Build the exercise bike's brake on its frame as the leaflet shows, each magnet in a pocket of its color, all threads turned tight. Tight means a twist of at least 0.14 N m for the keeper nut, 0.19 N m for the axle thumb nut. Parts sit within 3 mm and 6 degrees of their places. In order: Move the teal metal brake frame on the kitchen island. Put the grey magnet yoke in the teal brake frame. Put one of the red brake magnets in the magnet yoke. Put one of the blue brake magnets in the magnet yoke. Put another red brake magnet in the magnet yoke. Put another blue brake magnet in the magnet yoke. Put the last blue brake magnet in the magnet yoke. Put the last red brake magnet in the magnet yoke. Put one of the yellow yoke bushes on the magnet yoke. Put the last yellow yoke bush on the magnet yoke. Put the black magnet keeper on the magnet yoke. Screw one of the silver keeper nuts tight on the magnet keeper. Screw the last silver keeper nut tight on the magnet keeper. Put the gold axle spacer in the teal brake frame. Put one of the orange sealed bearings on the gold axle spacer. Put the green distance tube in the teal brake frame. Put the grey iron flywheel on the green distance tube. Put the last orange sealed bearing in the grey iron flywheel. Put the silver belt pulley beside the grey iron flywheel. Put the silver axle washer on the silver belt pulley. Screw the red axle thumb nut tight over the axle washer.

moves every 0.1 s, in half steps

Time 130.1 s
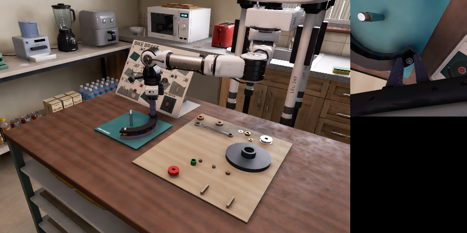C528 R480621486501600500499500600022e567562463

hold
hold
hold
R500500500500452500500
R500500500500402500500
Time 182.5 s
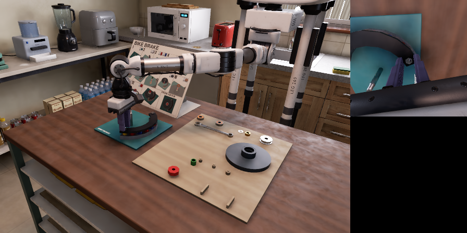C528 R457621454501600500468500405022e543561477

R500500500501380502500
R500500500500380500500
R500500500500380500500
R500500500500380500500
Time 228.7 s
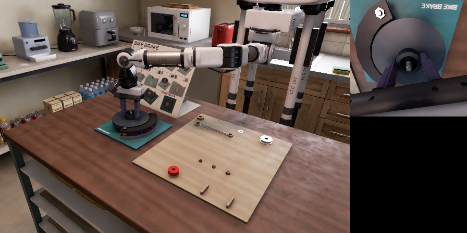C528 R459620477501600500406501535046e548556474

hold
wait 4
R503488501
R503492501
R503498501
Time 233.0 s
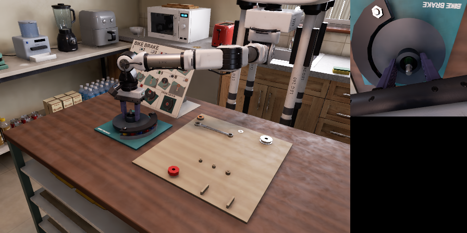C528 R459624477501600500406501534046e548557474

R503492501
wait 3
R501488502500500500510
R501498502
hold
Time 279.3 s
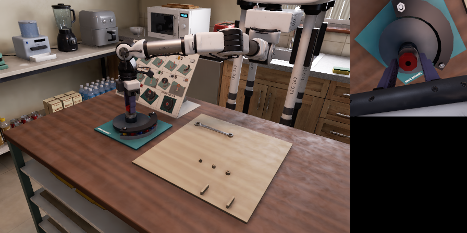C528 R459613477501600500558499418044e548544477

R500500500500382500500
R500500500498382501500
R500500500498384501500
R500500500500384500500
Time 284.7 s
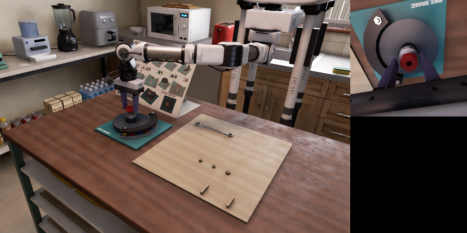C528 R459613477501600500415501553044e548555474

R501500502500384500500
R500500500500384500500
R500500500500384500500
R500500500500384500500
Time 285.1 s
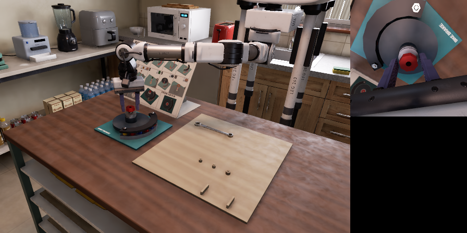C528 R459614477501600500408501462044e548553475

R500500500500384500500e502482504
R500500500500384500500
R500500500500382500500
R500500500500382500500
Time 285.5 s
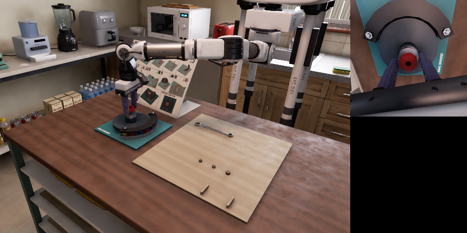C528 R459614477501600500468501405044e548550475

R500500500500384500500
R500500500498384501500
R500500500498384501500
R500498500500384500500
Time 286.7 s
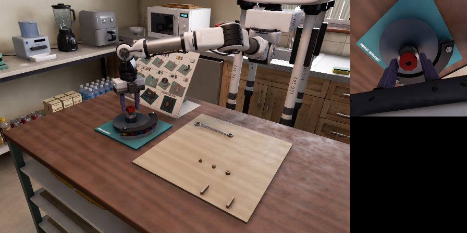C528 R459614477501600500581499559044e548541479

R500500500500390500460
R500500500500430500460
R499500498500474500460
R500500500500496500463
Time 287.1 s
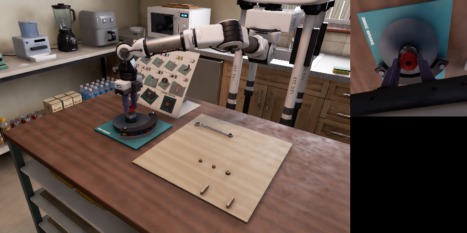C528 R459614477501600500550500587034e547539480

hold
hold
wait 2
R500500500500548500500
R500500500500594500500
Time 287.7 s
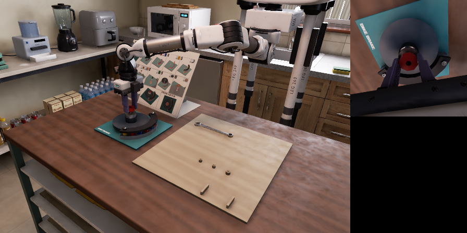C528 R459614477501600500560500580034e547540480

R500500500500614500500
R500500500500616500500
R500500500500616500500
R500500500500616500500
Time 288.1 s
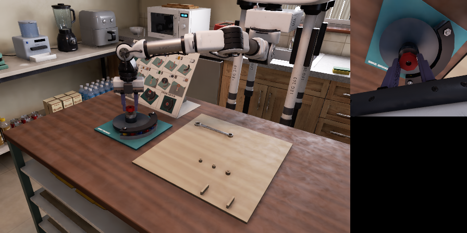C528 R459614477501600500600499499034e548543478

R500500500500616500500
R500500500500618500500
R502500499500618500500
R502500499500616500500
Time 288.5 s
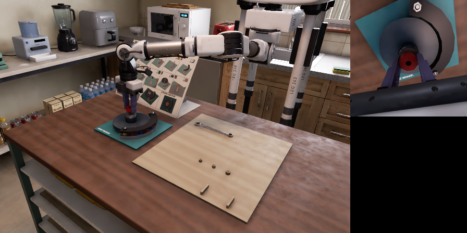C528 R458614477500600500565500424034e548547476

R502500499499616498500
R502500499499616498500
R502500499500616500500
R502500499500616500500
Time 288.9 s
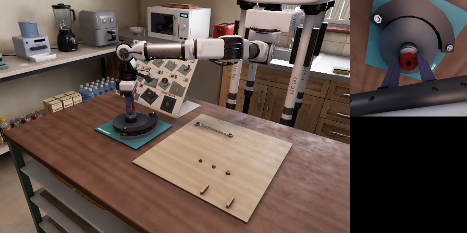C528 R458614477500600500487500401034e549550475

R502500499499618498500
R502500499500616500500
R502500499500616500500
R501500497500616500500
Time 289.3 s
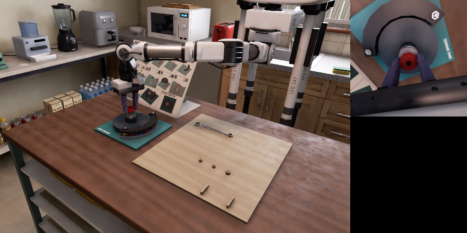C528 R458614477501600500417501444034e549552475

R501500497500618500500
R501500497498616501500
R501500497498616501500
R501500497500616500500
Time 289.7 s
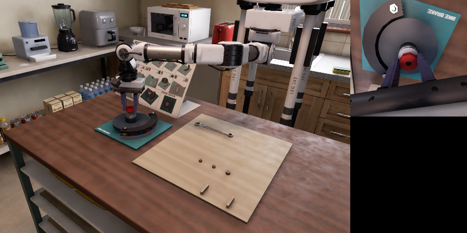C528 R459614477501600500403501525034e549554474

R501500497500616500500
R501500497500616500500
R501500497500618500500
R501500497500610500510
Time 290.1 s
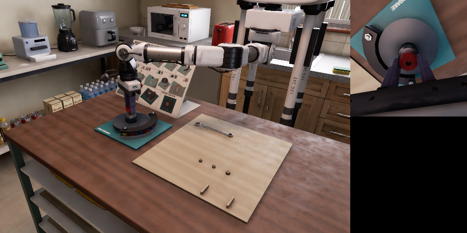C528 R459614477501600500454500589034e548556474

R501500497500570500500
hold
R501500497500504500500
hold
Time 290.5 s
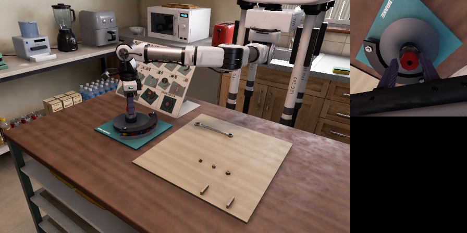C528 R459614477501600500474500597044e549557474

hold
hold
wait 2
R498500501500452500500
R500500500500406500500
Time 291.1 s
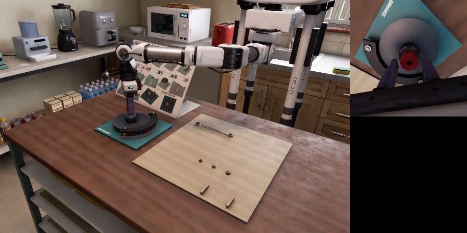C528 R459614477501600500471500596044e548557474

R500500500500386500500
R500500500498384501500
R500500500498382501500e501484502
R501500502500384500500
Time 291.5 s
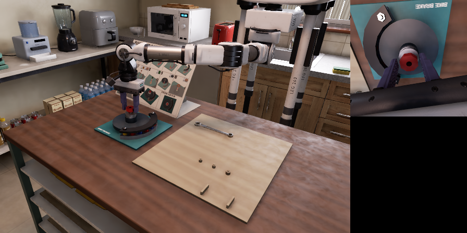C528 R459614477501600499406501534044e549554474

R500500500501384502500
R500500500500384500500
R500500500500384500500
R500498500500384500500
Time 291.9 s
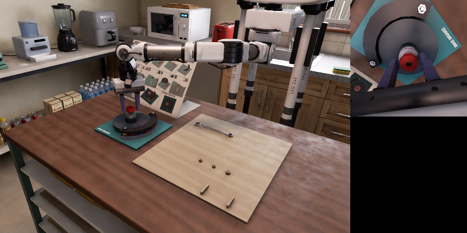C528 R459614477501600500412501452044e548552475

R500500500500382500500
R500500500501382502500
R498500501501384502500
R500498500500384500500
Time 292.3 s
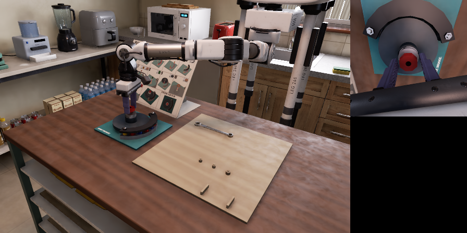C528 R459614477500600500478500403044e549550475

R500500500500384500500
R500500500500384500500
R500500500500384500500
R500500500500384500500
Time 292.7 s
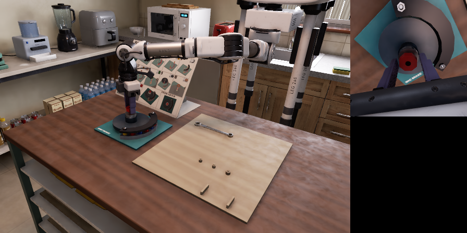C528 R459614477501600500558500419044e548548476

R500500500500384500500e497478508
R500500500500384500500
R500498500500384500500
R500500500500384500500
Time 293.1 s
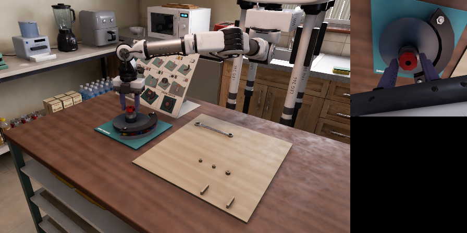C528 R459614477501600500599500489044e548544477

R500500500500384500500
R500500500500382500500
R500500500500382500500
R500500500500392500460
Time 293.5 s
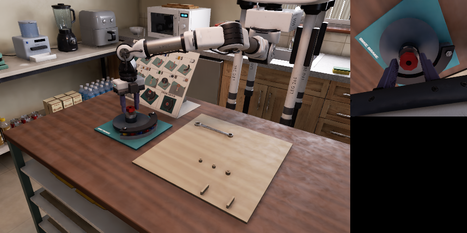C528 R459614477500600500574500568044e548540479

R500500500500432500460
R499498503500474500460
R500500500500496500463
hold
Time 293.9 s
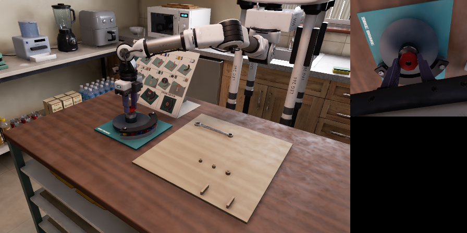C528 R459614477500600500550500587034e547539480

hold
R500500500500546500500
R500500500500594500500
R500500500500616500500
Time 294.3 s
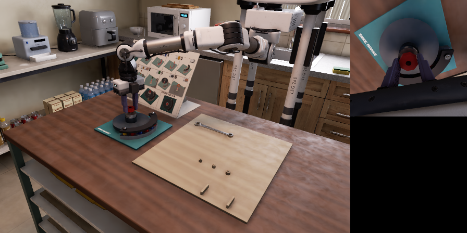C528 R459614477501600500581499558034e548540479

R500500500500616500500
R500500500500616500500
R500500500500616500500
R500500500500616500500
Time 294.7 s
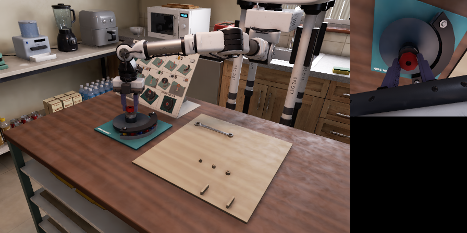C528 R459614477501600500598500478034e548544477

R500500500500616500500
R500500500500618500500
R502500499500618500500
R502500499500616500500
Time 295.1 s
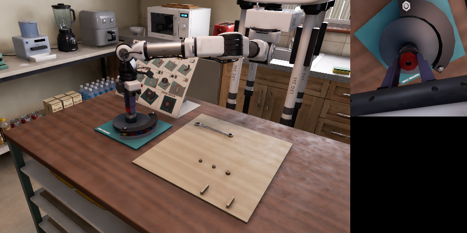C528 R458614477501600500548500412034e548548476

R502500499500616500500
R502500499500616500500
R502500499500616500500
R502500499500616500500
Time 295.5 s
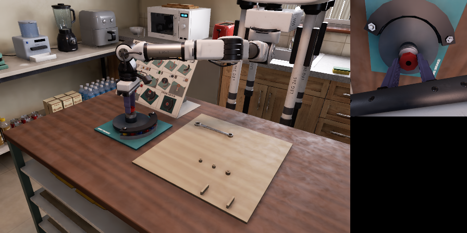C528 R458614477501600500466501406034e548550475

R502500499500616500500
R502500499500618500500
R501500497500618500500
R501500497500616500500
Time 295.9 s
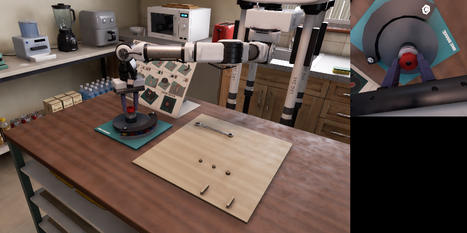C528 R458614477501600500407501463034e548553475

R501500497500616500500
R501500497500616500500
R501500497500616500500
R501500497500616500500
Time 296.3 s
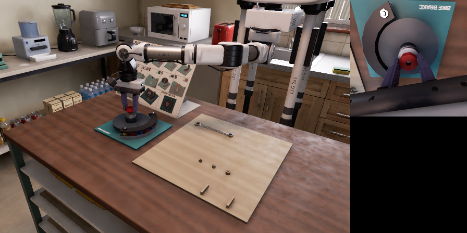C528 R459614477501600500411501545034e548555474

R501500497500616500500
R501500497500616500500
R501500497500610500510
R501500497500570500500
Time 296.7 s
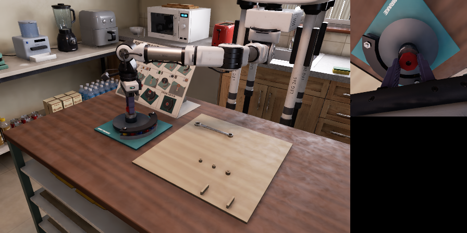C528 R459614477501600500469500595034e549556474

R501500497500526500500
R499500498500504500500
hold
hold
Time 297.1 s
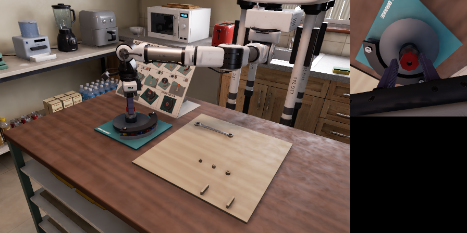C528 R459614477501600500474500597044e549557474

hold
hold
R500500500500452500500
R500500500500406500500
R500500500500386500500
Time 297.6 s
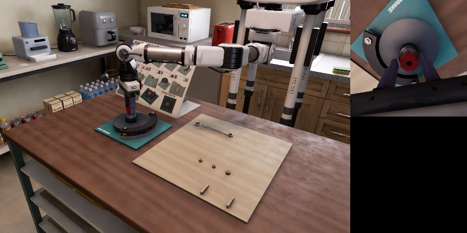C528 R459614477501600500444500583044e549556474

R500500500500384500500
R500500500500384500500
R500500500500384500500
R500500500500384500500
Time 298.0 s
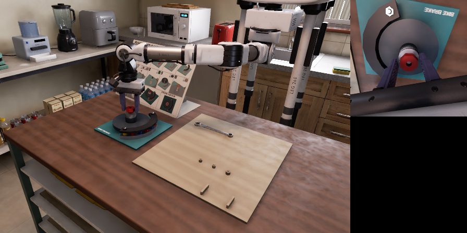C528 R459614477501600500401501514044e548555474

R500500500500382500500
R500500500500382500500
R500500500500384500500e500482504
R500498500500384500500
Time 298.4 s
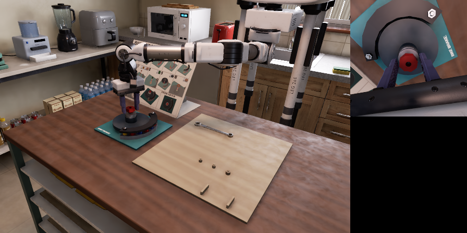C528 R459614477501600500424501435044e548552475

R500498500498384501500
R500500500498384501500
R501502502500384500500
R501500502501384502500
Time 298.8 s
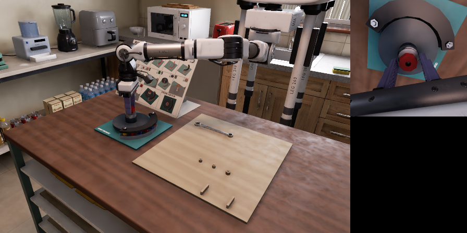C528 R459614477501600500499500400044e548549476

R500500500500384500500
R500498500500384500500
R500500500500384500500
R500500500500384500500
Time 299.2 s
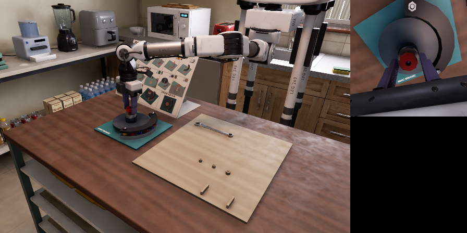C528 R459614477501600500574499432044e548547476

R500500500498382501500
R500500500498382501500
R500500500500384500500
R500500500500384500500
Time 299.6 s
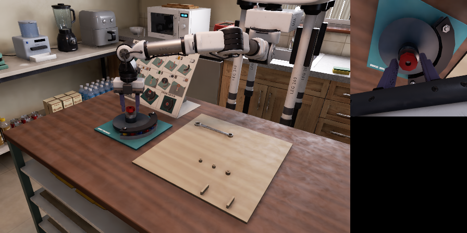C528 R459614477501600500599499511044e548544477

R500498500500384500500
R500500500500384500500
R500500500500392500460
R498500501500430500460
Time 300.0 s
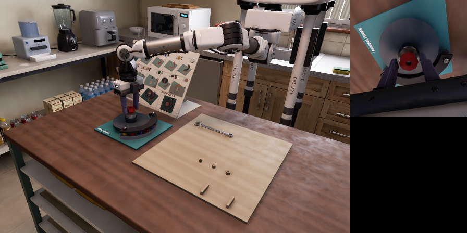C528 R459614477501600500560500580044e547540479

R500500500500474500460
R500500500500496500500
R500500500500500500461
hold
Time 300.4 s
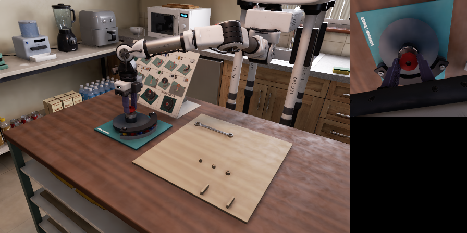C528 R459614477501600500549500587034e547540480

hold
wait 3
R500500500500548500500
R500500500500594500500
R500500500500616500500
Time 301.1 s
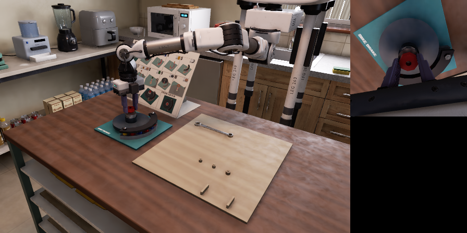C528 R459614477501600500575499566034e547541479

R500500500500618500500
R500500500500618500500
R500500500500616500500
R500500500500616500500
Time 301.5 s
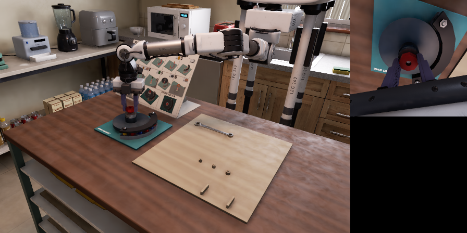C528 R459614477501600500597499477034e548545477

R500500500500618500500
R500500500502618499500
R502500499499618498500
R502500499499618498500
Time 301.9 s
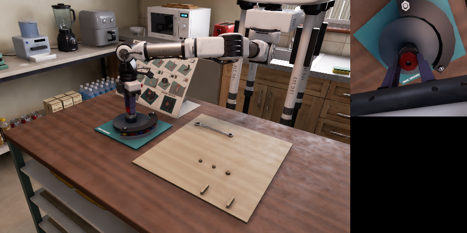C528 R458614477500600500546500411034e548548476

R502500499500618500500
R502500499499618498500
R502500499499618498500
R502500499500618500500
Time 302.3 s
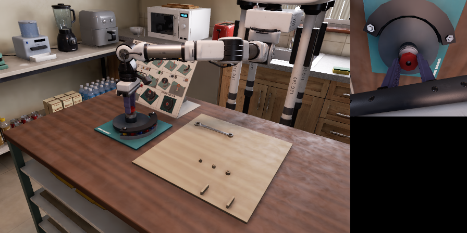C528 R458614477500600500464500407034e548551475

R502500499500616500500
R502500499499616498500
R501500497499614498500
R501500497500594500500
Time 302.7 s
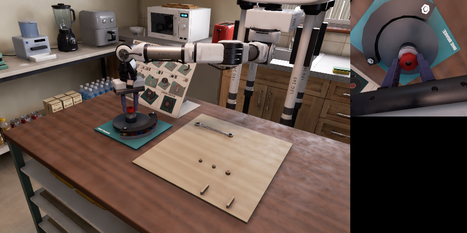C528 R458614477501600500407501463034e548554474

R501500497500572500500
R501500497500560500500
R501500497500556500500
R501500497500556500500
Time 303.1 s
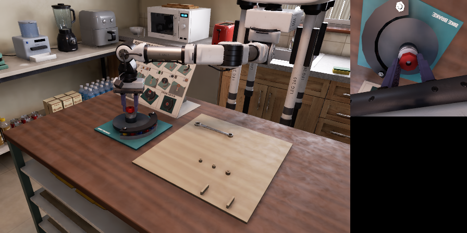C528 R459614477501600500400501507034e548555474

R501500497500556500500
R501500497500556500500
R501500497498554501500
R500500500500484500500
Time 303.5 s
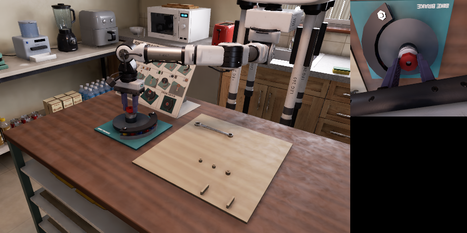C528 R458615477500600500409500541034e549556474

hold
hold
hold
hold
R500500500500512500500
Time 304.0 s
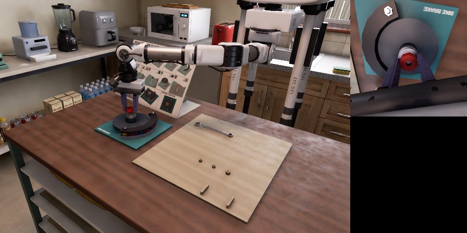C528 R458614477501600500403500525034e549555474

R500500500500524500500
R500500500500522500500
hold
hold
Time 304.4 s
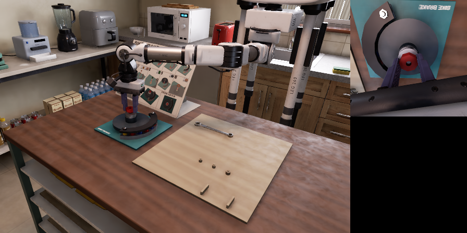C528 R458614477500600500407500536034e549555474

R500500500500502500510
hold
hold
hold
hold
